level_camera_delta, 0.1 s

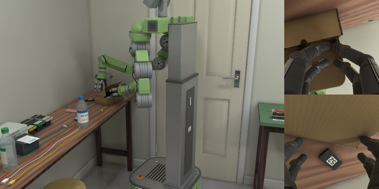R -334 631 2250, -9 94 -34, -25 -35 -90, 104, tips 18 -60 147, 18 60 147, -18 60 147, -18 -59 147. L -227 610 2115, -78 34 53, -62 -25 -75, 4, tips 18 10 147, 18 -10 147, -18 -11 147, -18 11 147. Base. Camera 704, 0 28 96, 100 1 0

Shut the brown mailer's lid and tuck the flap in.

R500502500501500500498t500500500i500497500m500500500r500500500 L526498502479503514496t500495500i500506500m500506500r500495500 B500500500
